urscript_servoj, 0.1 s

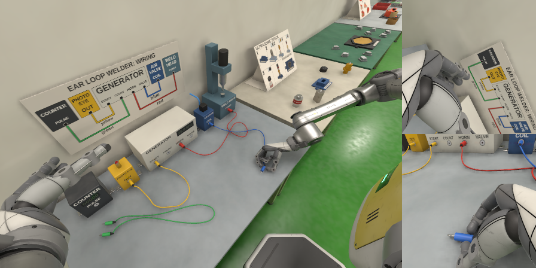R joints 23 66 -61 119 -146 21 -101, 408 -134 6, -12 64 -75, 99 15 -3, 6, tips 17 35 122, 18 67 124, 6 47 80, -11 43 71. L joints 14 54 38 121 -107 82 -73, 534 385 476, 62 -77 -14, -66 -61 44, 104, tips 9 10 133, 25 -112 135, 6 -113 135, -11 -113 131. Torso joints 744. Base. Camera 242 347 704, 54 -45 -71, -69 -72 -7
servoj([0.3973, 1.1466, -1.0574, 2.0688, -2.5545, 0.3622, -1.7709]) # right
rq_move(241) # right
set_thumb([0.017, 0.035, 0.122]) # right
set_index([0.018, 0.067, 0.124]) # right
set_middle([0.006, 0.047, 0.080]) # right
set_ring([-0.011, 0.043, 0.071]) # right
servoj([0.2376, 0.9404, 0.6699, 2.1103, -1.8749, 1.4241, -1.2716]) # left
rq_move(0) # left
set_thumb([0.009, 0.010, 0.133]) # left
set_index([0.025, -0.112, 0.135]) # left
set_middle([0.006, -0.113, 0.135]) # left
set_ring([-0.011, -0.113, 0.131]) # left
set_torso([0.744])
set_base([0.000, 0.000, 0.0000])

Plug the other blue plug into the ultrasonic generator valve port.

servoj([0.3984, 1.1443, -1.0611, 2.0638, -2.5513, 0.3569, -1.7705]) # right
rq_move(246) # right
set_thumb([0.017, 0.037, 0.122]) # right
set_index([0.018, 0.066, 0.124]) # right
set_middle([0.006, 0.047, 0.079]) # right
set_ring([-0.011, 0.044, 0.071]) # right
servoj([0.2386, 0.9409, 0.6689, 2.1094, -1.8752, 1.4242, -1.2713]) # left
set_base([0.000, 0.000, 0.0001])
